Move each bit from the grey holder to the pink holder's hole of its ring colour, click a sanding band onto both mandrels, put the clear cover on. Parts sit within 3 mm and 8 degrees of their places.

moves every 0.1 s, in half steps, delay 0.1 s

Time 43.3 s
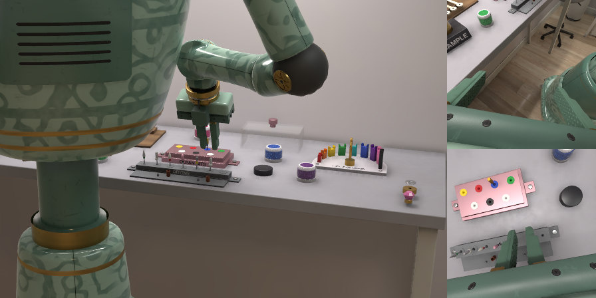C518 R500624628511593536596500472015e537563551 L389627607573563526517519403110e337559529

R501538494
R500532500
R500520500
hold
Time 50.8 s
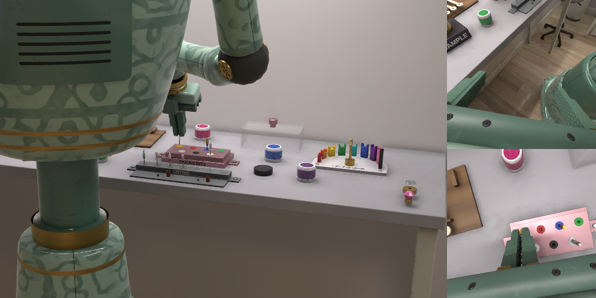C518 R482627664511593536596500472004e514566583 L389627607573563526517519403110e337559529

R500506498
R500508498
R500510500
R500512500
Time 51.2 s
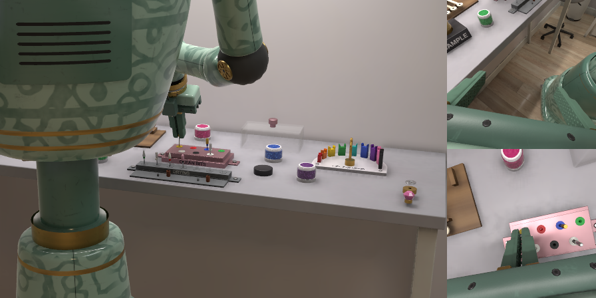C518 R482628663511593536596500472004e513566583 L389627607573563526517519403110e337559529

R500512498
R502510500
R502510500
hold
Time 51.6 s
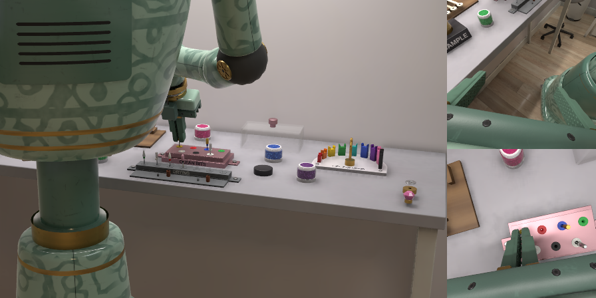C518 R482630663511593536596500472004e513566584 L389627607573563526517519403110e337559529

hold
hold
R500500500500500500511
hold
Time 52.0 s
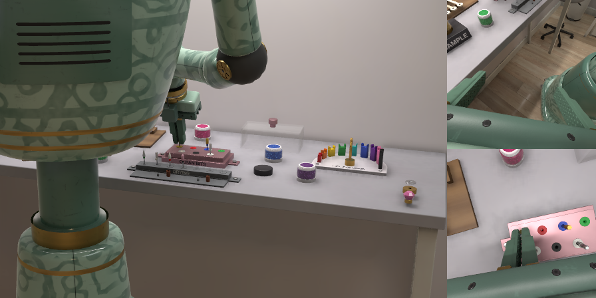C518 R482631663511593536596500472005e513566584 L389627607573563526517519403110e337559529

hold
R500498498
R500490498
R499470494
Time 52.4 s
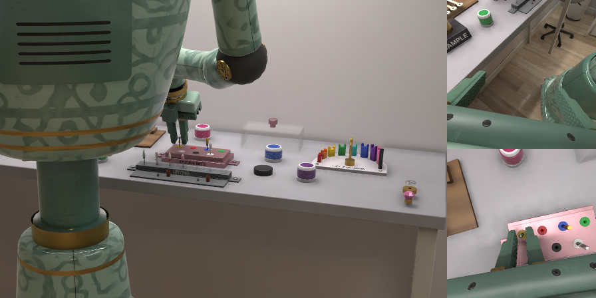C518 R482631663511593536596500472015e513566583 L389627607573563526517519403110e337559529

R500454484
R501462466
R507480445
R510492424
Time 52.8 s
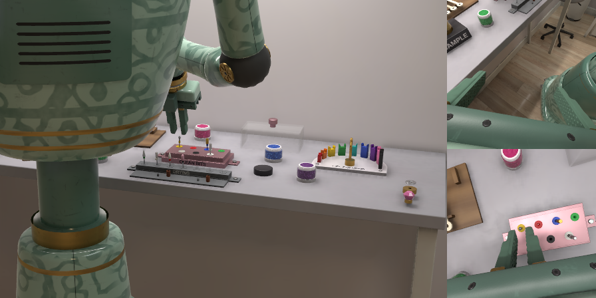C518 R482624659510593536596500472015e516568577 L389627607573563526517519403110e337559529

R512496410e539508426
R513502403e540504424
R514506407e537500426
R510510424e526498440
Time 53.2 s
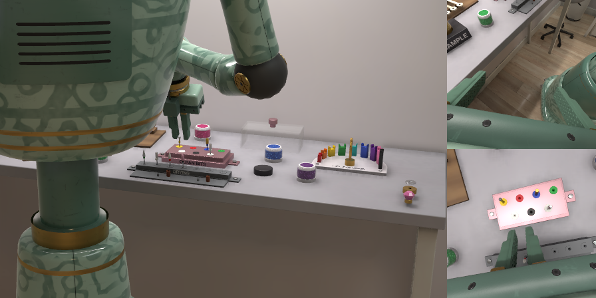C518 R484623643510593536596500472015e522569566 L389627607573563526517519403110e337560529

R505518449e519496461
R503532475
R501538492502500500500
R502532500
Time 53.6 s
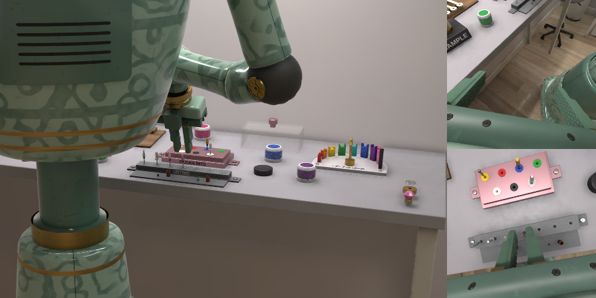C518 R485627631510593536596500472015e526569557 L389627607573563526517519403110e337560529

R500522500500500500500
R500510500
hold
hold
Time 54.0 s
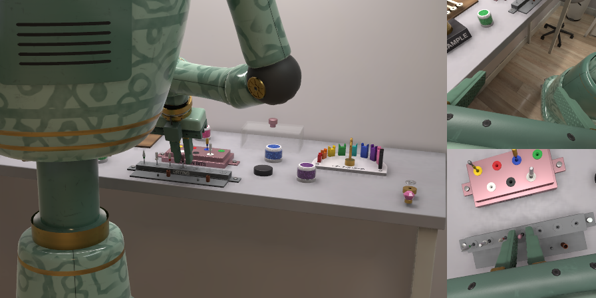C518 R486632631511593536596500472015e526569557 L389627607573563526517519403110e337560529

R500500500500500500485
hold
hold
hold
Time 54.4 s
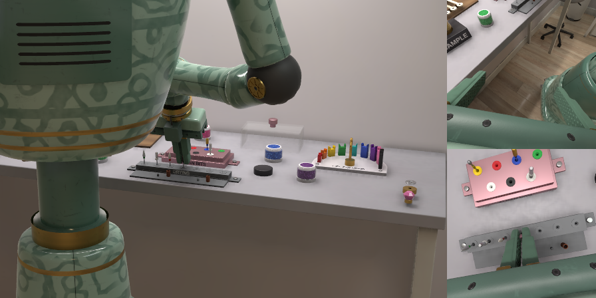C518 R486632631511593536596500472005e526569557 L389627607573563526517519403110e337560529

R500492500
R500468500
R503450506
R508452527
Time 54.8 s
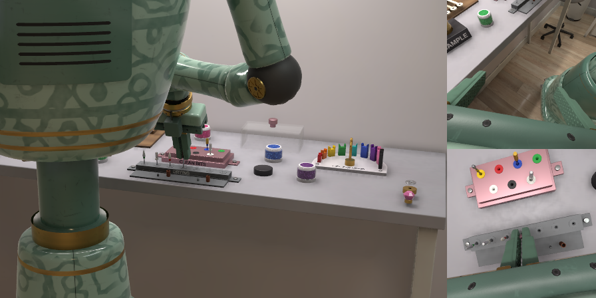C518 R486626631510593537596500472005e526569556 L389627607573563526517519403110e337560529

R515468552e499498540
R523488578e500494561
R526506585e499492567
R522520574
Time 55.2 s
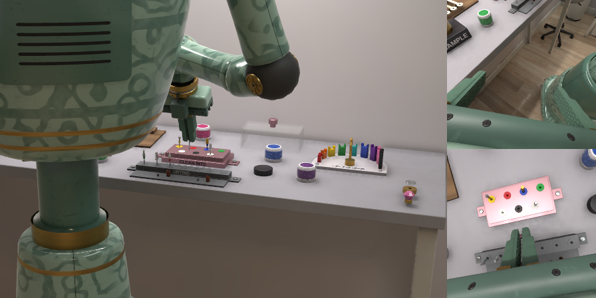C518 R489623643511593536596500472005e526568563 L389627607573563526517519403110e337560529

R515526550
R507516523
hold
R500500500
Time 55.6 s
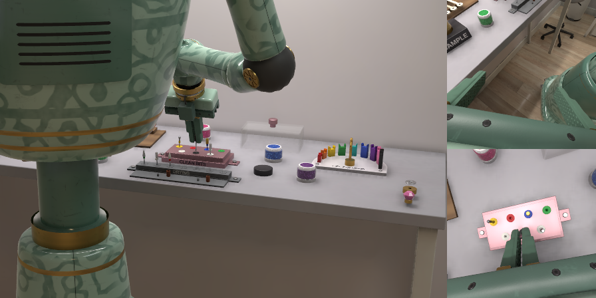C518 R492627652511593536596500472005e525567572 L389627607573563526517519403110e337560529

R500500500
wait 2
R500502500
R500504500
R500508498
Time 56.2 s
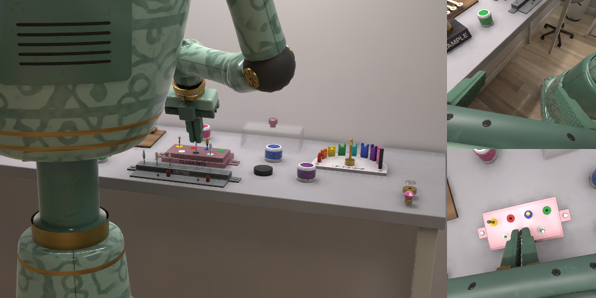C518 R492627652511593536596500472005e524567572 L389627607573563526517519403110e337560529

R500510498
R500512498
R500512500
R500512500
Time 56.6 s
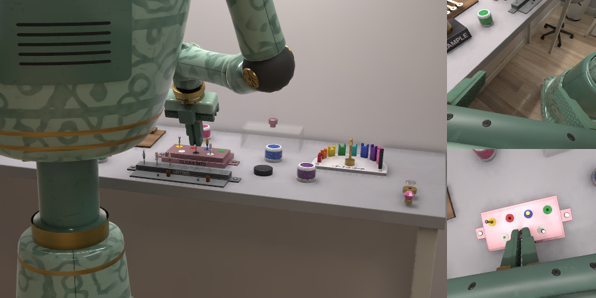C518 R492629652511592537596500472005e524567572 L389627607573563526517519403110e337560529

R500510500
hold
hold
R500498498500500500510
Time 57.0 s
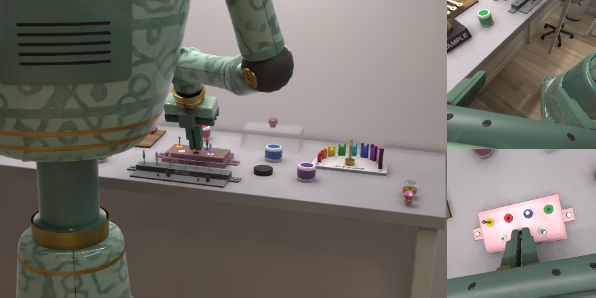C518 R492631652511593536596500472005e524567573 L389627607573563526517519403110e337560529

hold
R500500500
R500484498
R497460492
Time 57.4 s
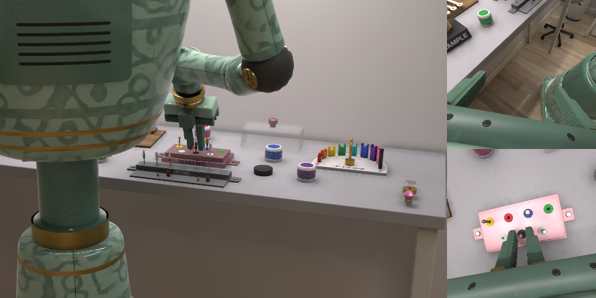C518 R492631652511593536596500472015e524567573 L389627607573563526517519403110e337560529

R489454479
R477466465
R460484445
R448496430
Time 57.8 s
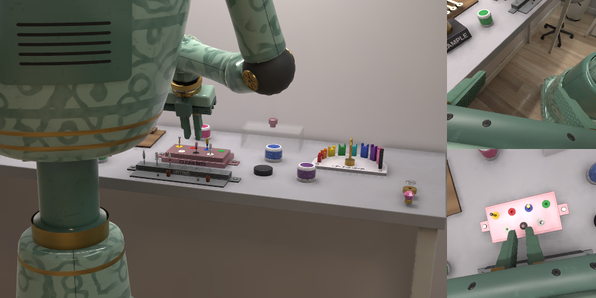C518 R488623647511593536596500472015e523569567 L389627607573563526517519403110e337560529

R448504430e482510456
R460510443
R475524465
R490538485
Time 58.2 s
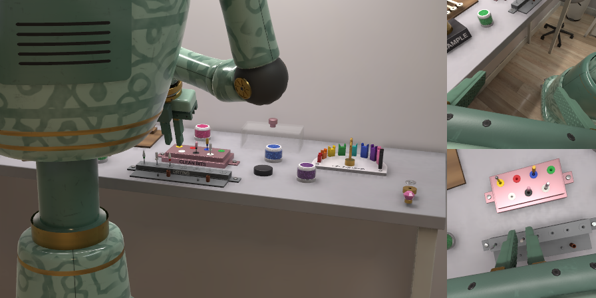C518 R480624635511592537596500472015e520570560 L389627607573563526517519403110e337559529

R499538496500500500500
R500530500
R500518500
hold
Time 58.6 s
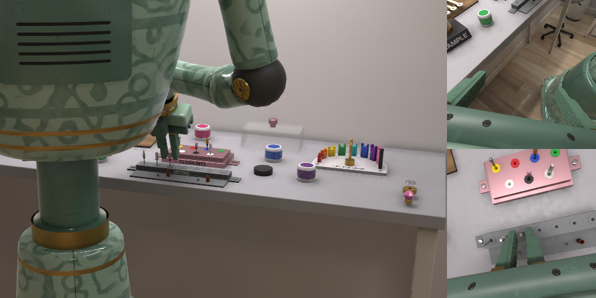C518 R479631633511592537596500472015e520570560 L389627607573563526517519403110e337559529

hold
R502498500500500500485
hold
R500500500
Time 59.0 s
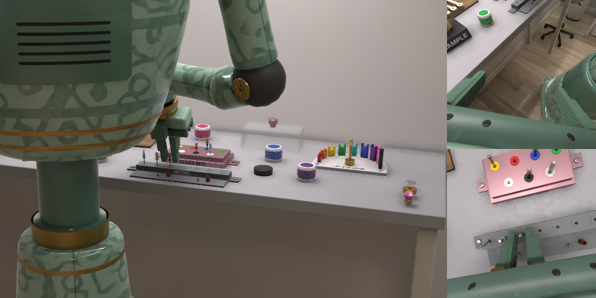C518 R479632633511592537596500472004e520570560 L389627607573563526517519403110e337559529

hold
hold
R500484500
R500458500
R506450513
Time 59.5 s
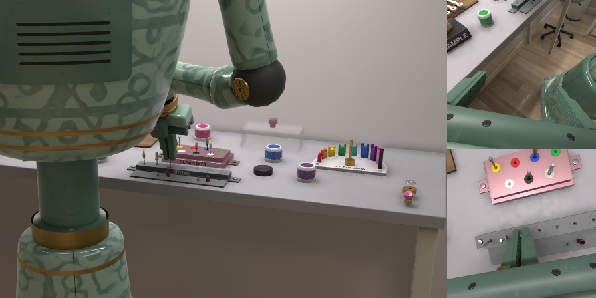C518 R479630633511592537596500472004e519570560 L389627607573563526517519403110e337559529

R514458532e505498524
R524474557
R530486577
R536498586
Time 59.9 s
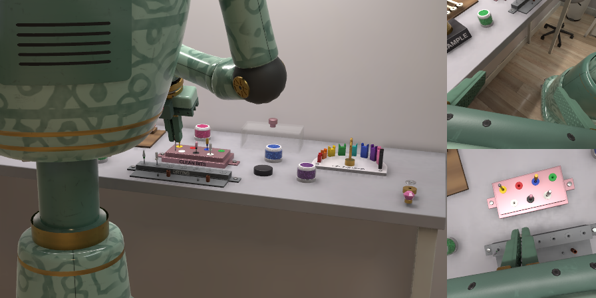C518 R482622641511592536596500472004e520570563 L389627607573563526517519403110e337560529

R536508586
R532518574
R526524557
R517520534
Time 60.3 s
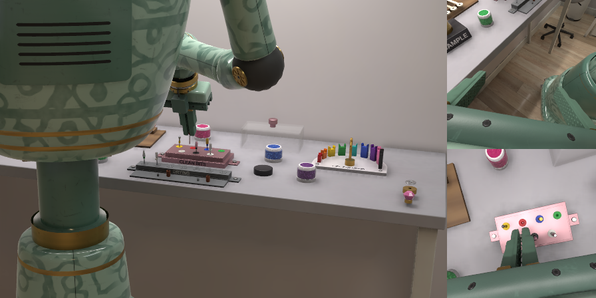C518 R490625659511593536596500472004e520567578 L389627607573563526517519403110e337560529

hold
hold
hold
hold
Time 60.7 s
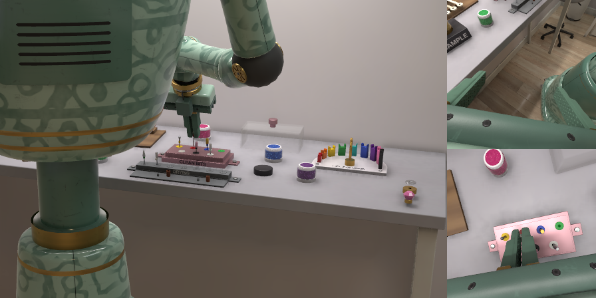C518 R490626661511592537596500472004e520566579 L389627607573563526517519403110e337560529

hold
R498502500
R498506498
R500508498
R500510500
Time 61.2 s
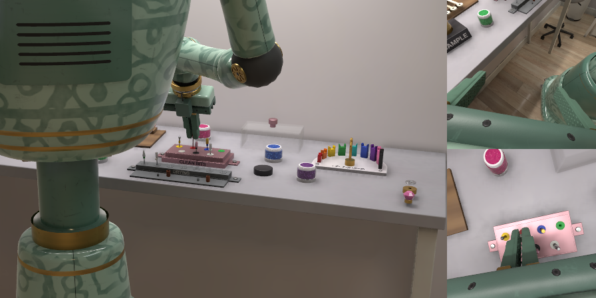C518 R490628661511592536596500472004e520566579 L389627607573563526517519403110e337560529

R500512500
R500512500
R500510500
R500510500
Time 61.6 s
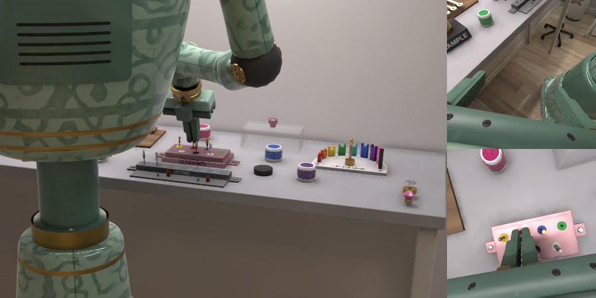C518 R490630661511592536596500472004e519567580 L389627607573563526517519403110e337560529

hold
hold
hold
R500500498500500500511
hold
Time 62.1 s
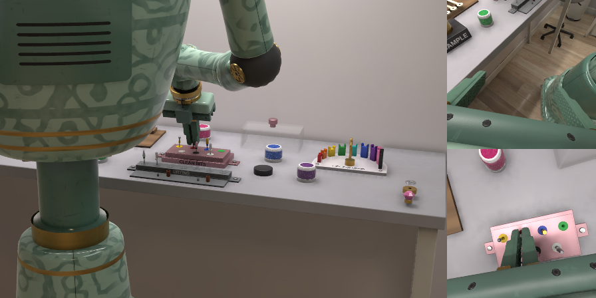C518 R490631661511592536596500472004e519567580 L389627607573563526517519403110e337560529

hold
hold
R500486498
R499462494e513498494
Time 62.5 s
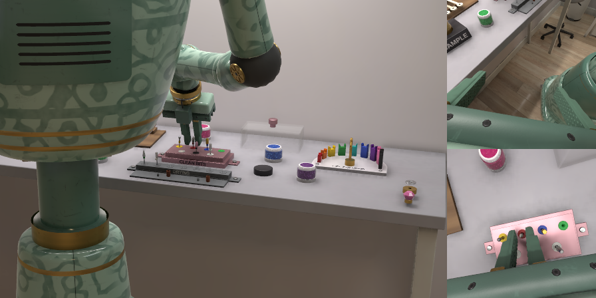C518 R490631661511592536596500472015e519567580 L389627607573563526517519403110e337560529

R492454483
R479466466
R463484448500500500500
R451492436
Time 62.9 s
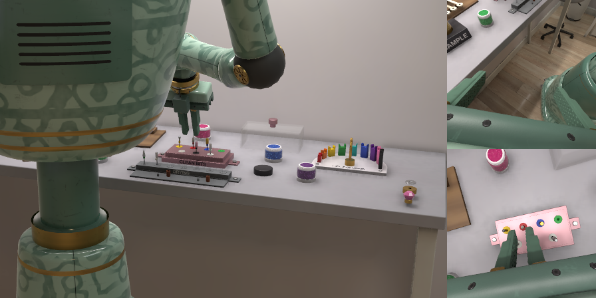C518 R488624657511592537596500472015e520567577 L389627607573563526517519403110e337560529

R444498427
R443502423
R451506432
R461510447502500500500e486506468
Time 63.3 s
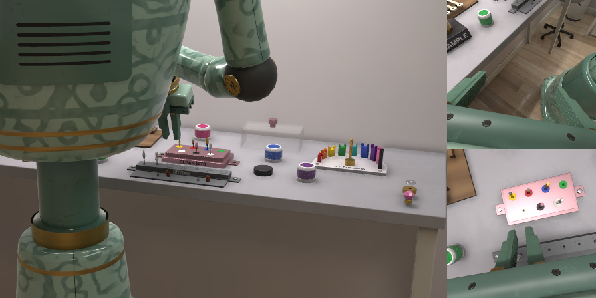C518 R477623643511592537596500472015e516571567 L389627607573563526517519403110e337560529

R473522465e494502485
R490534483500500500500
R499538496
R500530502
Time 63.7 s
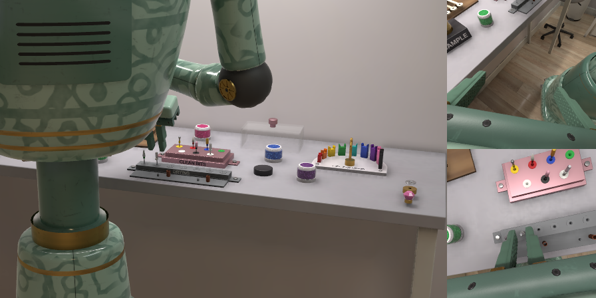C518 R471627635511592538596500472015e514571562 L389627607573563526517519403110e337560529

R500518500
hold
R502502498
hold
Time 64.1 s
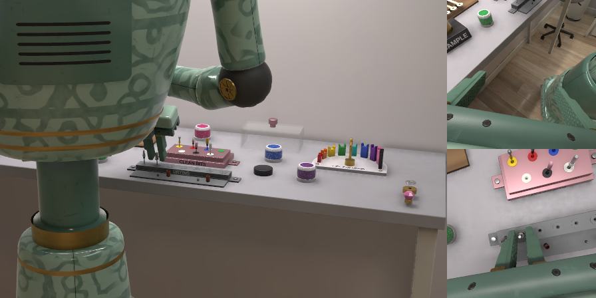C518 R471632635511592537596500472015e514571563 L389627607573563526517519403110e337560529

hold
R500500500500500500485
hold
hold
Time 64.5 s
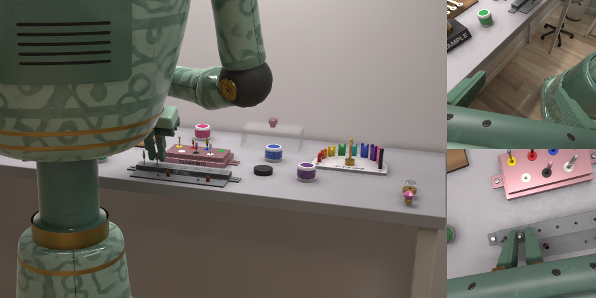C518 R471632635511592537596500472006e514571563 L389627607573563526517519403110e337560529

hold
R500486500
R500460500
R508448511
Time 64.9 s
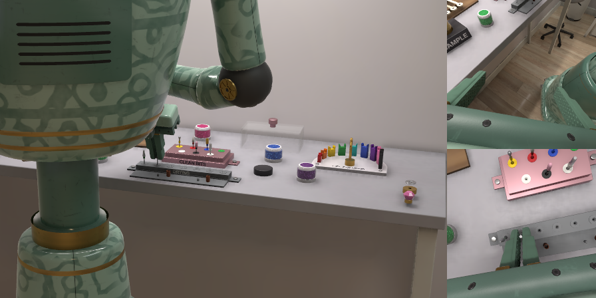C518 R471630635511592537596500472006e514571562 L389627607573563526517519403110e337560529

R521454534
R534474558e515492540
R549492576
R551510576
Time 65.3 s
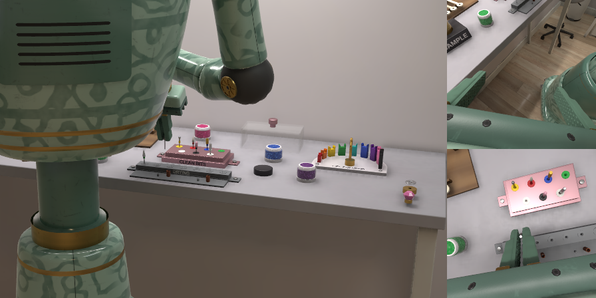C518 R476622643511592537596500472006e515571566 L389627607573563526517519403110e337560529

R540524561
R525524539
hold
R502502502
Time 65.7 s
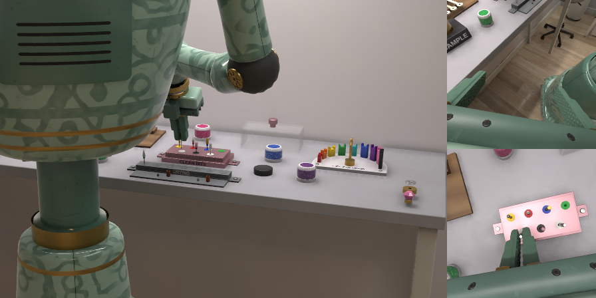C518 R484627655511592537596500472006e518568575 L389627607573563526517519403110e337560529

hold
hold
R500500500
R500502500
R500506500
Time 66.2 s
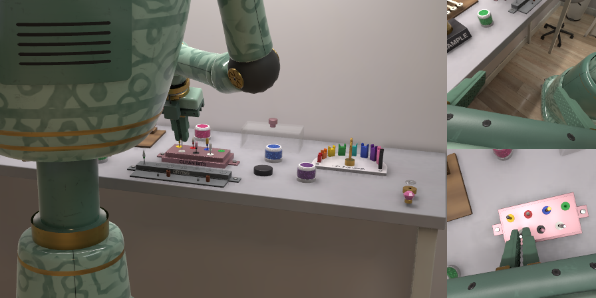C518 R484627655511592537596500472006e518568575 L389627607573563526517519403110e337560529

R500510498
R500510500
R500510500
R500512500
